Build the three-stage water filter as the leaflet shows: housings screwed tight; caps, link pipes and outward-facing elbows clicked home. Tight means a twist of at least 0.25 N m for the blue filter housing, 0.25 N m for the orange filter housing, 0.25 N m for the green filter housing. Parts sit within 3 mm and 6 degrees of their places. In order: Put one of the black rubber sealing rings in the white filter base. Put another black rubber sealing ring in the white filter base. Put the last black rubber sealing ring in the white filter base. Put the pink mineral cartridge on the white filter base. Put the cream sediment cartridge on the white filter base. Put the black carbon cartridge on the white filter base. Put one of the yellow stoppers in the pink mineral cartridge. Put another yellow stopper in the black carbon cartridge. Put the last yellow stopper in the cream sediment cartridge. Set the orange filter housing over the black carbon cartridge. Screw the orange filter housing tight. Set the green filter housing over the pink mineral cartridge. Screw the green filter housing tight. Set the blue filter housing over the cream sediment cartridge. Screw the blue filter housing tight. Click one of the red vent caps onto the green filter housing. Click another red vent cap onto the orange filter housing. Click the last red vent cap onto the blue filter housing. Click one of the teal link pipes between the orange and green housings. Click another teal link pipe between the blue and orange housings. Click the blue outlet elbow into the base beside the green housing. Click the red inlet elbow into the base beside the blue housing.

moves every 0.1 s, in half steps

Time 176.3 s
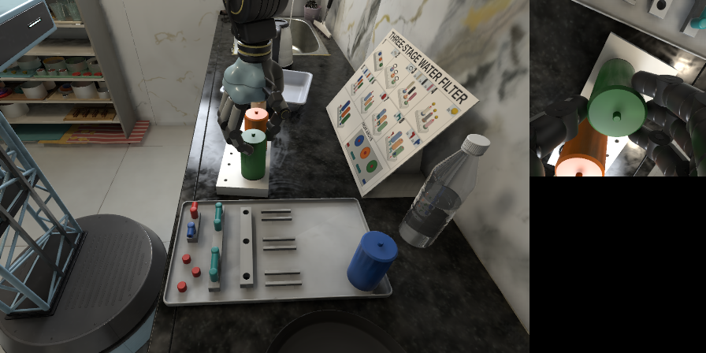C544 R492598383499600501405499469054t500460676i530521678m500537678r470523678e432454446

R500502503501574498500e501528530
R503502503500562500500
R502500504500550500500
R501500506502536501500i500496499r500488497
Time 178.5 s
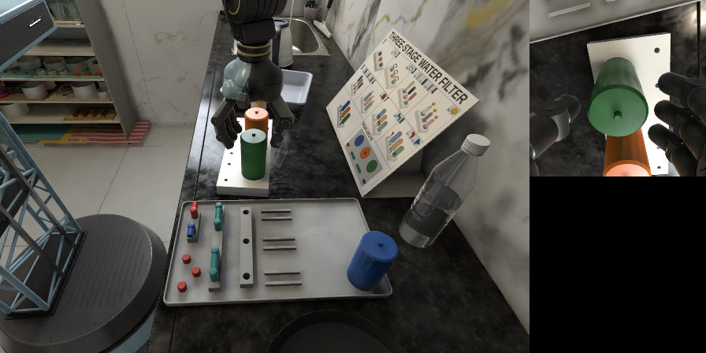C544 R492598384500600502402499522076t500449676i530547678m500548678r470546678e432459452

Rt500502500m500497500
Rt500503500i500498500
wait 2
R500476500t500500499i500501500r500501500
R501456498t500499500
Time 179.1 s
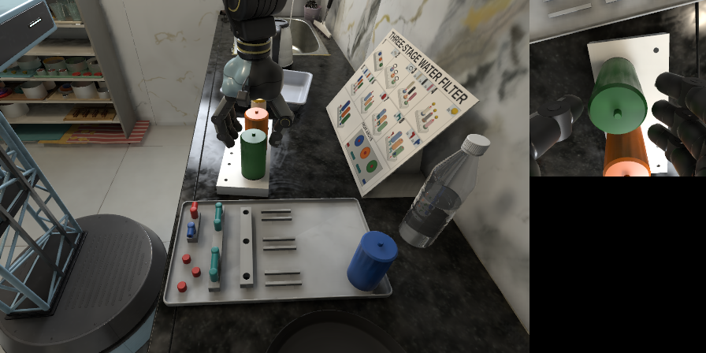C544 R493595384500600502402499522070t500452676i530545678m500546678r470545678e432458452

R503448497500496500500t500499500
R506460489500490500500
R525474474500472500500e509494476
R540486452500454500500
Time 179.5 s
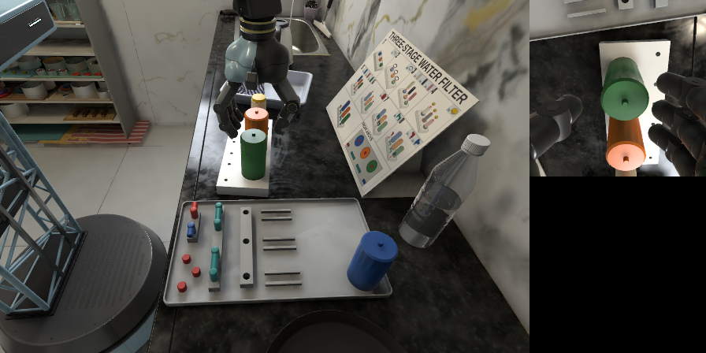C544 R494588382500600502401500513071t500452676i530546678m500546678r470546678e429453450

R555498434499432502500
R561504426500416500500
R561506426498406499500
R557506431498404499500e541506419
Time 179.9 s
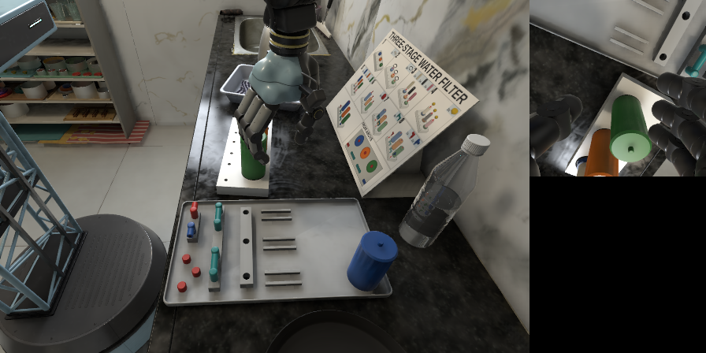C544 R506589368498600501409499459071t500452676i530546678m500546678r470546678e439454434

R555506437498404499500e536508426
R553506440500404497500e533506423
R550506440500402497500
R548504441500402497500
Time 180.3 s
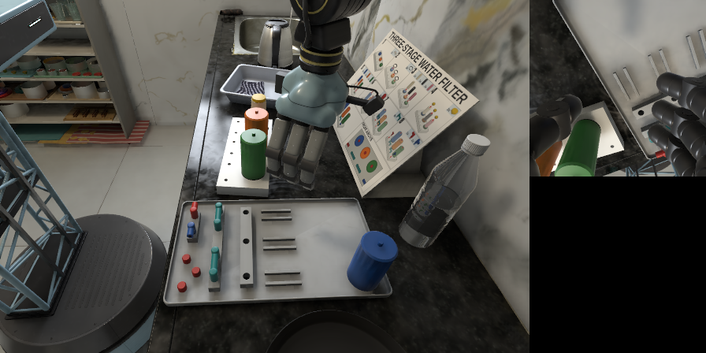C544 R518590354499600500463499407071t500452676i530546678m500546678r470546678e446456419

R550504443500404497500
R551504441500404497500
R551506438500402500500e521518419
R552506437500400500500e522526417
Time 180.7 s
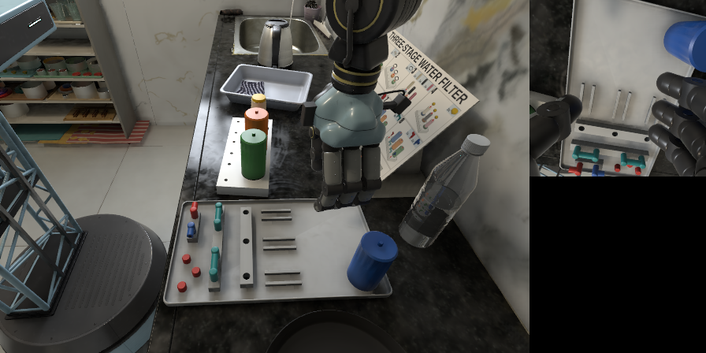C544 R528591342499600500530500405071t500452676i530546678m500546678r470546678e450458402

R556508432500400500500e522532414
R559508429501400498500e520536410
R561508426501404498500
R561512426500414497500
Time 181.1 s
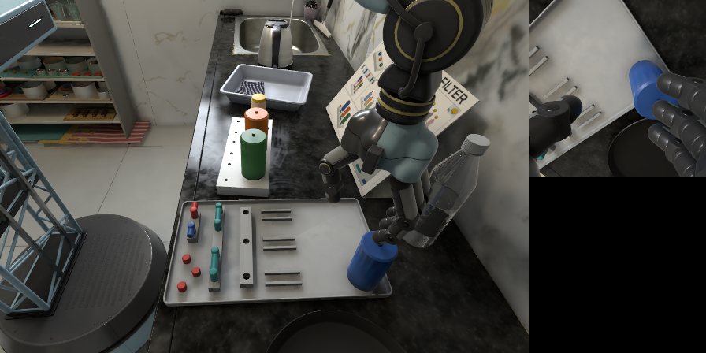C544 R540593327499600500584501445071t500452676i530546678m500546678r470546678e454466384

R554516438500432497500
R537522455501454498500
R522520477501474498500
hold
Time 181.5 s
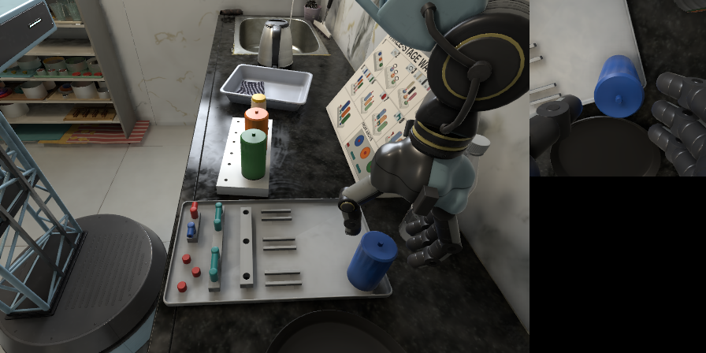C544 R547597319499600501596501472071t500452676i530546678m500546678r470546678e457476371

hold
hold
hold
R500518500
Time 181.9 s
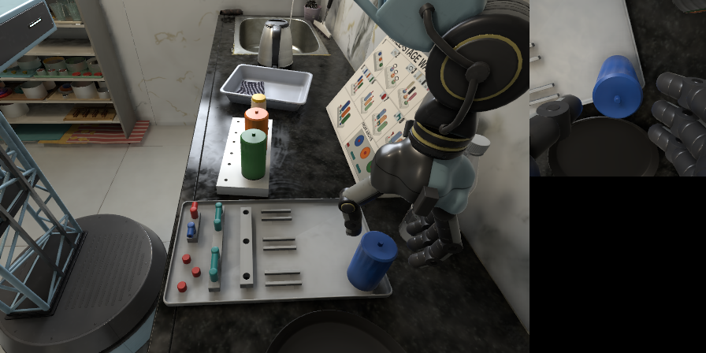C544 R547597319500600501596500472071t500452676i530546678m500546678r470546678e457476371

R500536500
R500544500
R500536500
R500518500
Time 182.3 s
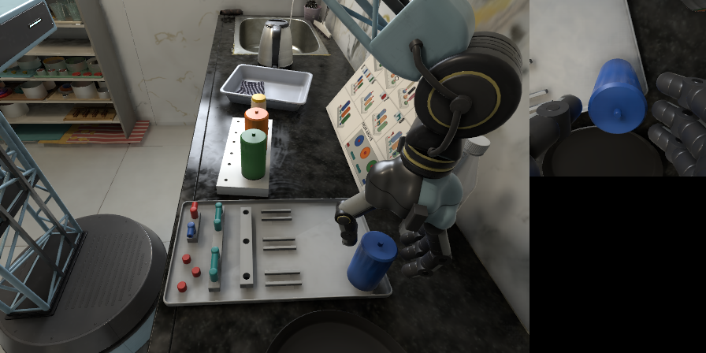C544 R547605319500600501596500472071t500452676i530546678m500546678r470546678e459480371

hold
R500500500
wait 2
Rt500503500i500497500m500496500r500496500
Rt500505500i500495500m500495500r500495500
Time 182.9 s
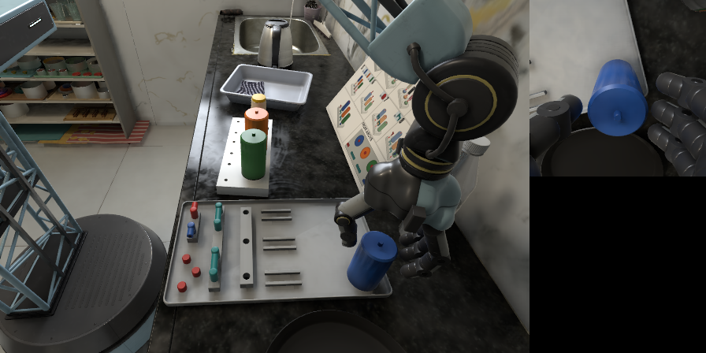C544 R547605319500600501596500472068t500452676i530545678m500544678r470545678e459481370

Rm500495500r500495500
Rt500505500i500495500m500495500r500495500
Rt500505500i500495500m500495500r500495500
Rt500505500i500495500m500494500r500495500
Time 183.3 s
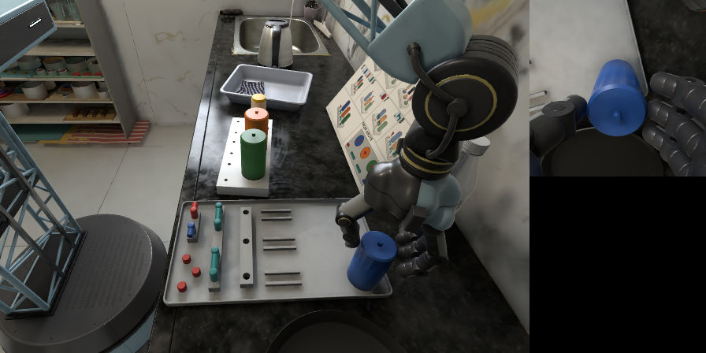C544 R547605319500600501596500472059t500457676i530540678m500539678r470539678e459481370

Rt500505500i500495500m500499500r500495500
Rt500499500i500495500r500494500
Rt500499500i500495500r500494500
Ri500495500r500494500
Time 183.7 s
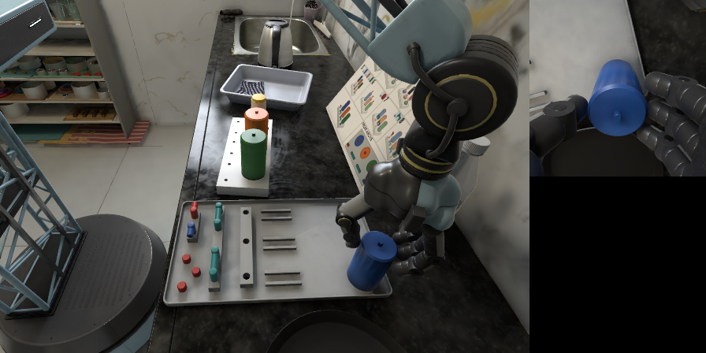C544 R547605319500600501596500472058t500458676i530533678m500539679r470532678e459481370

Ri500495500r500494500
Ri500496500r500494500
Ri500496500r500494500
Ri500496500r500494500
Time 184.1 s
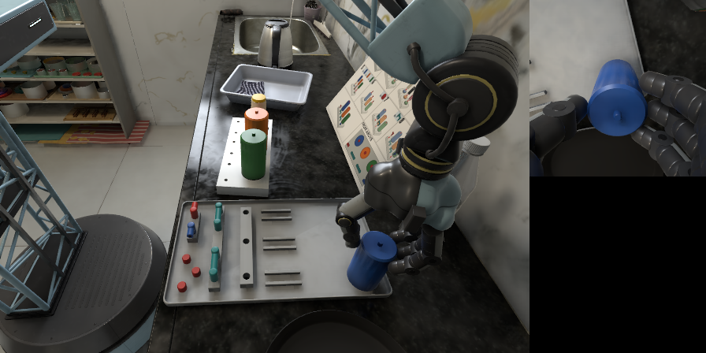C544 R547605319500600501596500472058t500458676i530528678m500539679r470526678e459481370

Ri500496501r500494500
Ri500496501r500500499
Ri500495500
Ri500494500
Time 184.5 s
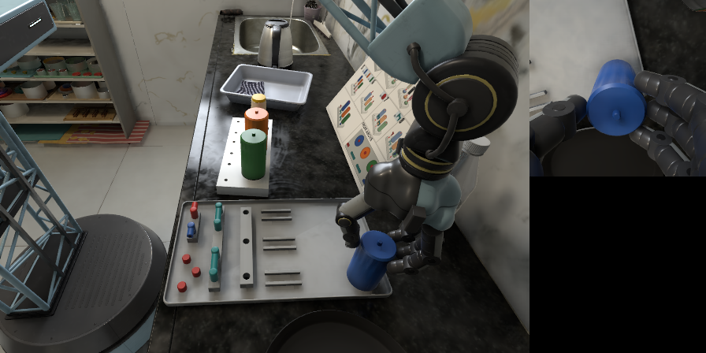C544 R547605319500600501596500472058t500457676i530524679m500539679r470525678e459481370

Ri500499499
Rt500505499i500498499m500497499r500498500
Rt500509499i500497499m500495499r500496500
Rt500511498i500495499m500494499r500494499
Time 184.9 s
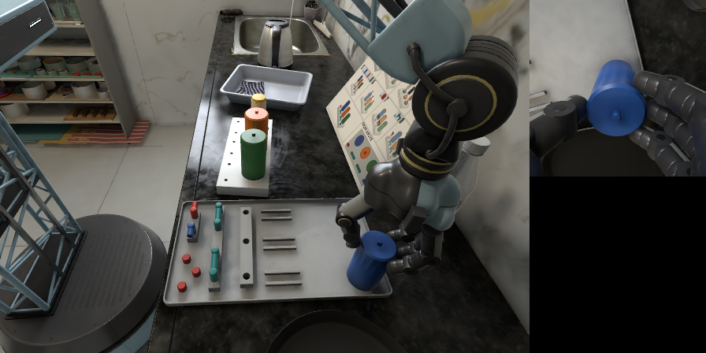C544 R547605319500600501596500472056t500459676i530523678m500538678r470524678e459481370

R499488502500498500500i500495498
R499468504500494500500t500510498i500494498m500493499r500494499
R493446515498482499500
R482434537498466499500r500495499
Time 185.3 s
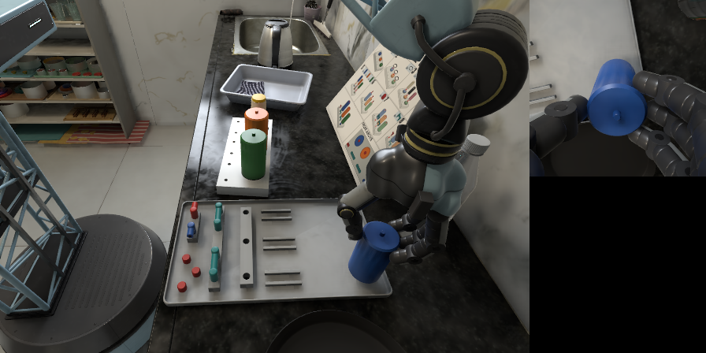C544 R546598321501600500598499480055t500459676i530523678m500538678r470523678e457476371

R471434559499452502500
R464438574499440502500e467418543
R462446580500430503500
R460452583500424503500
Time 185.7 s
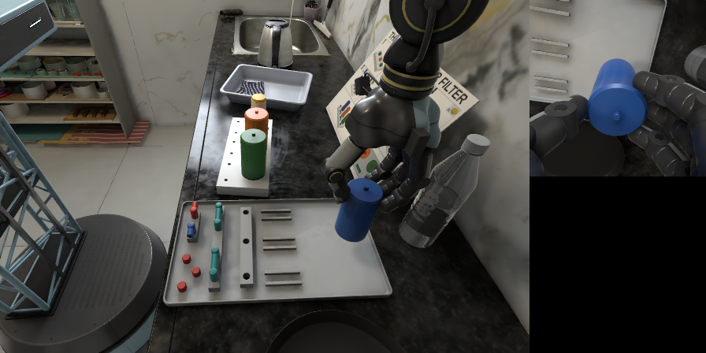C544 R539586336501600500597499523055t500459676i530523678m500537678r470523678e450459379

R460456583499420502500
R460460583499416502500
R461462585500412503500
R460464583500410503500
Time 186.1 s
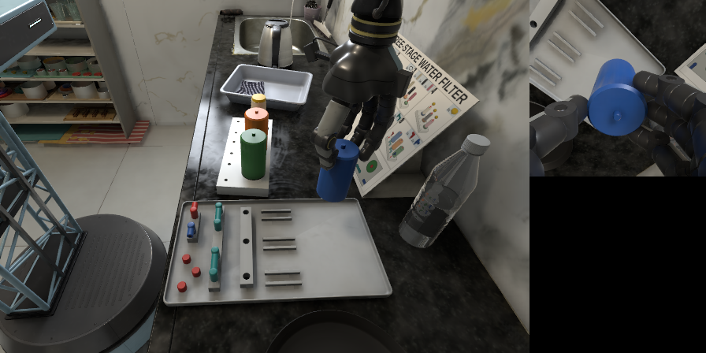C544 R531578353500600500567500574055t500459676i530523678m500537678r470523678e441445383

R461466582500410503500
R460466583500408500500
R462470583502406501500e460454508
R461472582500406503500e462460508
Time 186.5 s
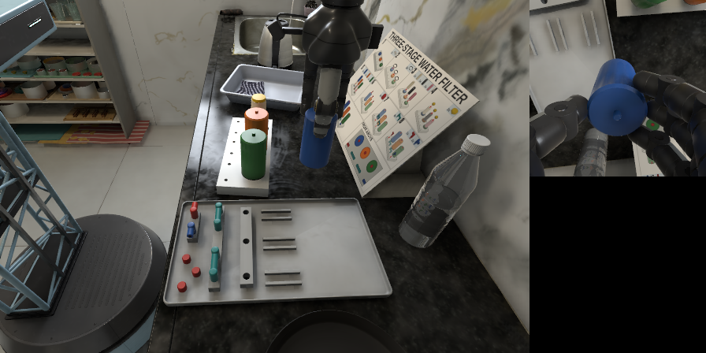C544 R523572370501600500508500600055t500459676i530523678m500537678r470523678e432434384

R461474585499406502500
R460476586500406500500
R460476583502408501500
R460478583500408503500
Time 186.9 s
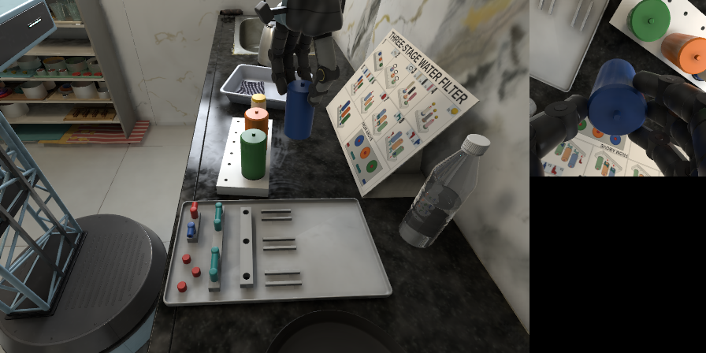C544 R516568385501600500452500588055t500459676i530523678m500537678r470523678e424427384

R460482586499410502500
R457482589500412500500
R457484589502414501500
R457486589502416501500
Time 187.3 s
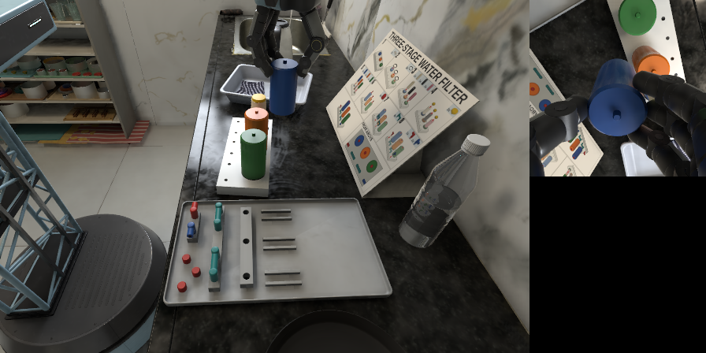C544 R507564404500600500407500536055t500459676i530523678m500537678r470523678e419422385

R457490592500420503500e483486514
R455492595500426500500
R456500594500432500500
R458512585502442501500e504504501
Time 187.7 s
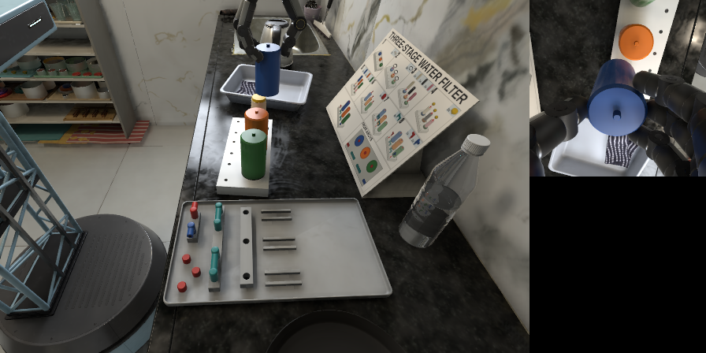C544 R498563423501600500401501486055t500459676i530523678m500537678r470523678e416420388

R468524567500456503500e520516485
R480532543502470501500i500495499r500494498e527522473
R491528521500482500500e523520475
Re513512485
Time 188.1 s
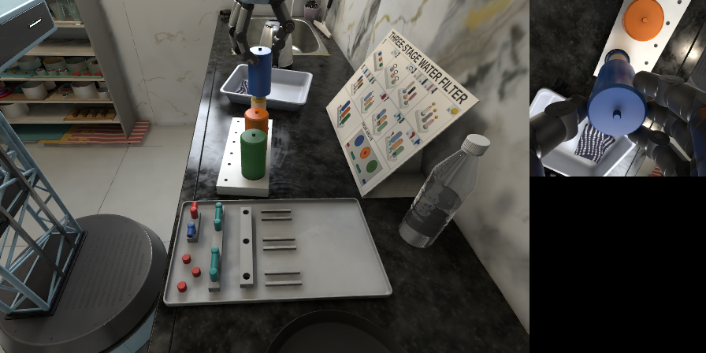C544 R495568431500600499406500466055t500459676i530523678m500537678r470522678e420423384

hold
R500498500503500500500
hold
hold
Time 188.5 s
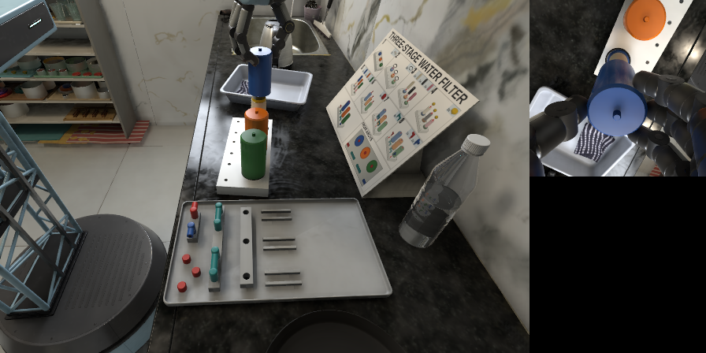C544 R495568431500600500406500466055t500459676i530523678m500537678r470522678e420424383

R498514499499500502500e511510496
R497528500e523518488
R498540499e526522490
R501540498e525520498
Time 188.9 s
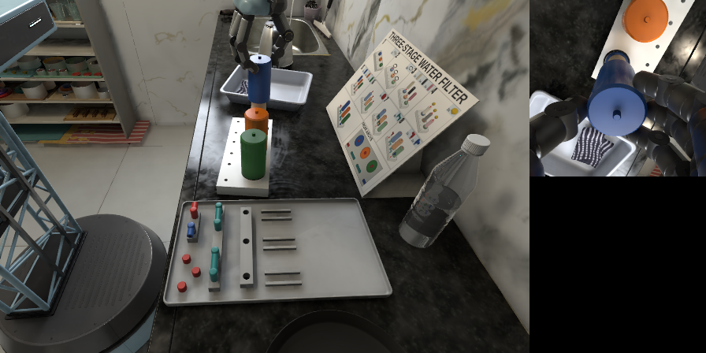C544 R495574431499600500406499466055t500459676i530523678m500537678r470522678e424426382

R499550502498500499500e529526506
R499562502e534530510
R500570500e535534511
R498564499e532532511
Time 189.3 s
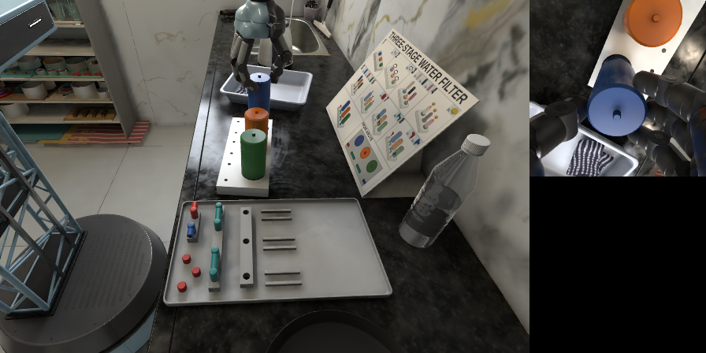C544 R495587431500600499406499466055t500459676i530523678m500537678r470522678e430432383

R498548499e524526509
R498534499e516518508
R500526500e513514506
R500524500e512512507
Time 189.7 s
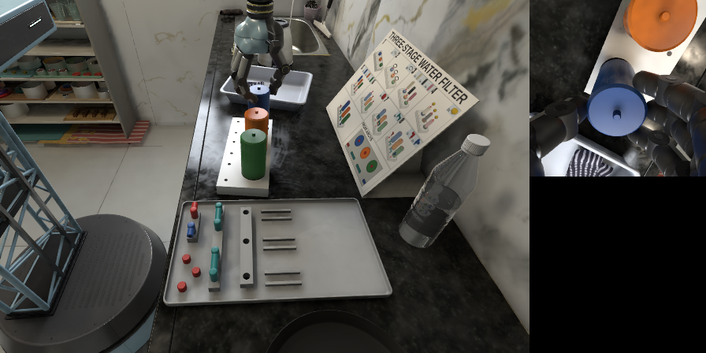C544 R494594431500600499406499466055t500459676i530523678m500537678r470522678e435437384

R500516500
hold
hold
R500502500500516500500
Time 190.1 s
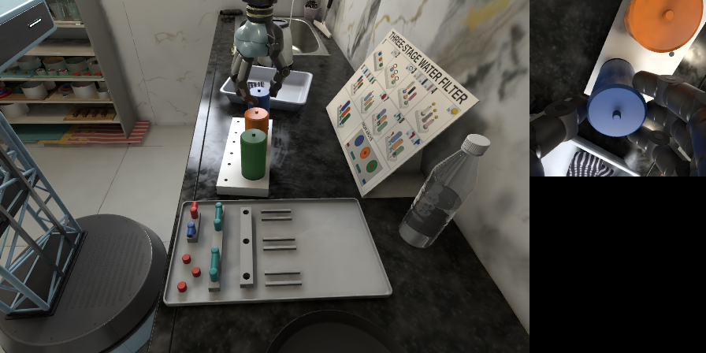C544 R494595431500600499406500467055t500459676i530522678m500537678r470522678e435438385

R500500500500534500500
R500500500500558500500
R500502500500576500500
R502500501500596500500
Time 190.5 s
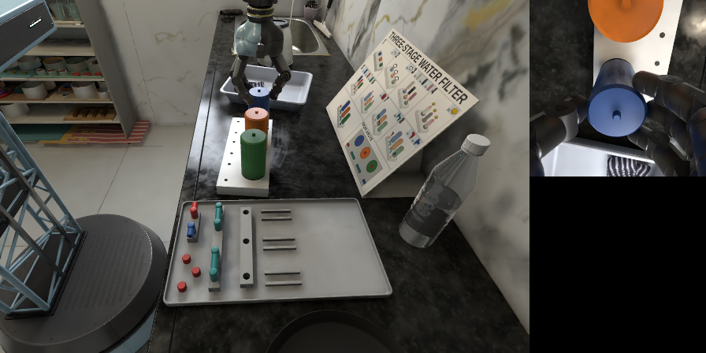C544 R494595431499600499400499510055t500459676i530522678m500537678r470522678e434436390

R502500501500608500500
R503500503500616500500
R504500501501618498500e486490561
R504500501501618498500
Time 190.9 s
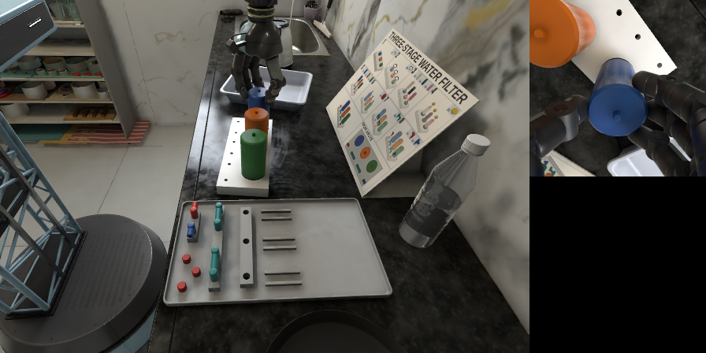C544 R495595432499600500438499579055t500460676i530522678m500537678r470522678e432434400

R504500501500616500500
R504500501500616500500
R504500501500616500500
R506500499501616498500
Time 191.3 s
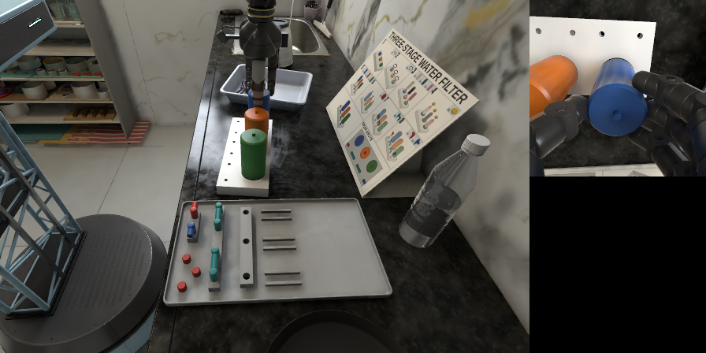C544 R495596432499600501505499600055t500459676i530522678m500537678r470522678e429433411

R506500499501616498500e484502560
R506500499501616498500
R504500498500616500500
R504500498500616500500i500497499m500495499r500495498
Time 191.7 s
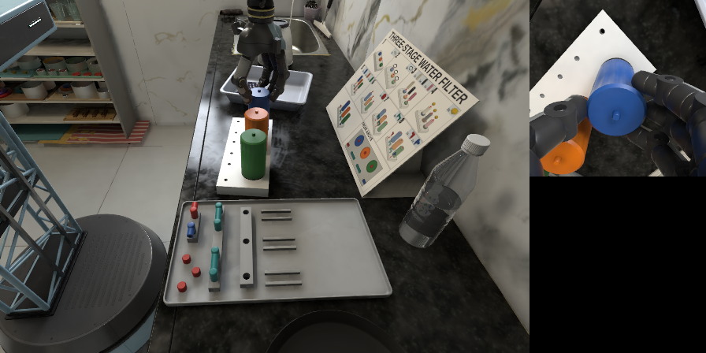C544 R495596431500600501576499565055t500459676i530522678m500537678r470521678e426434423

R504500498500616500500
R503500497501616498500
R503500497501614498500
R501500498500612500500e479516566
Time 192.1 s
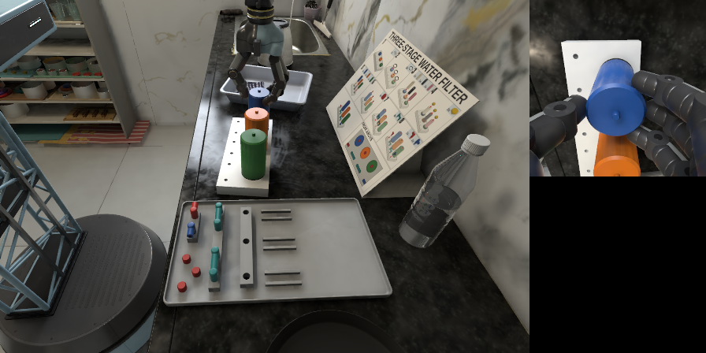C544 R495596431500600501599500489055t500459676i530522678m500537678r470521677e423435433

R501500498500610500500
R501498498498608499500
R501498498498606499500
R500500500500606500500
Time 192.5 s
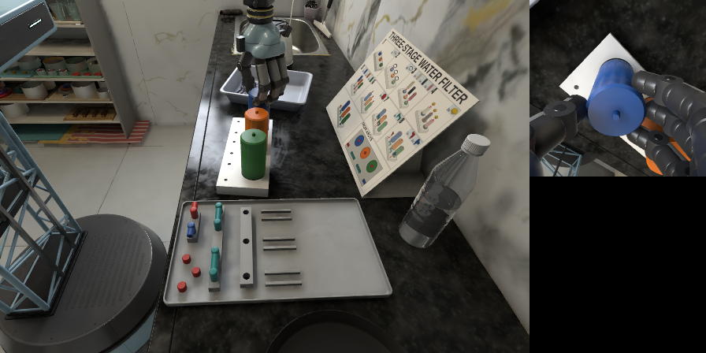C544 R495596431501600500557500418055t500459676i530522678m500537678r470521677e420439446

R500500500500606500500
R500498500500606500500e483530561
R500498500500604500500
R500500500500602500500
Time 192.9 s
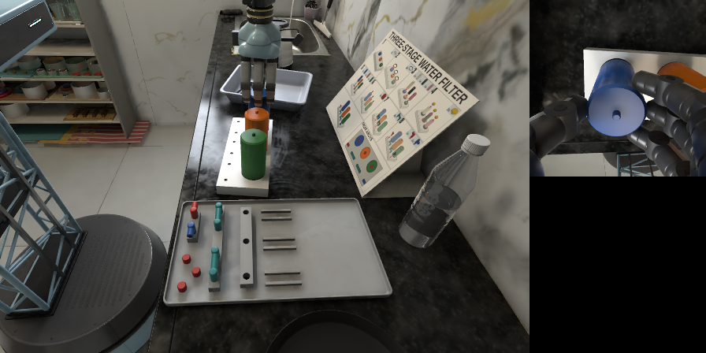C544 R495596431500600500487500401055t500459676i530522678m500537678r470522677e417445457

R500498500500600500500
R499498502500598500500e484536551
R500500503500596500500
R500500503500596500500
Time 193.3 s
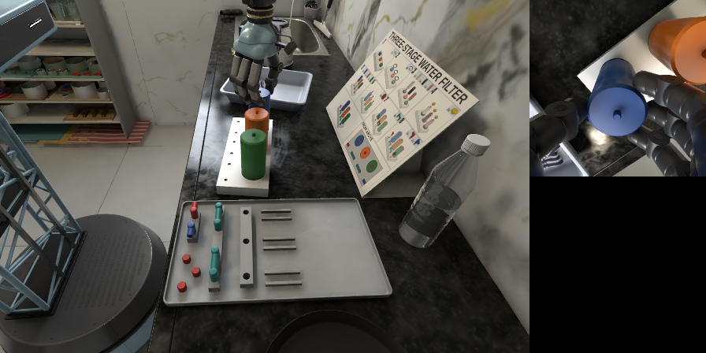C544 R495596431500600499427499431055t500460676i530523678m500538678r470522677e414452467

R500498503500594500500
R500498503500588500500
R500500503500572500500e491528529
R499498502501552498500
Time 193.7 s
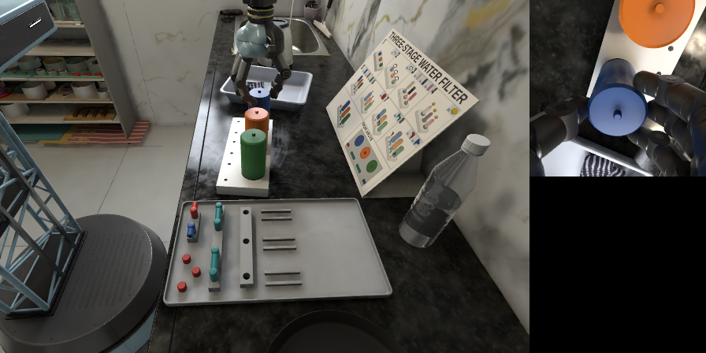C544 R495596431499600499402499481055t500460676i530523678m500538678r470522678e412458473

R499498502501532498500
hold
R502498501502504501500
hold
